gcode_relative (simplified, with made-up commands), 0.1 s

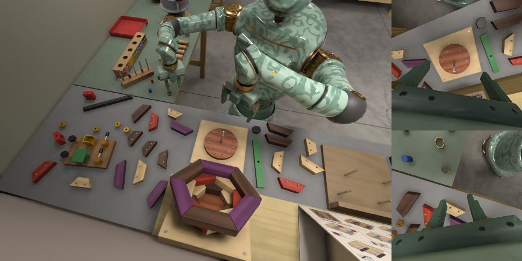R 539 -202 120, -1 0 -100, -91 41 1, 45. L 498 137 236, 1 0 -100, -4 100 0, 110. Base. Camera 882 345 790, -33 -38 -87, -74 67 -1

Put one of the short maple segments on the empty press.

T1 G91 G1 X10.1 Y11.3 Z-6.0 A0.0 B0.0 C6.9 S44.9
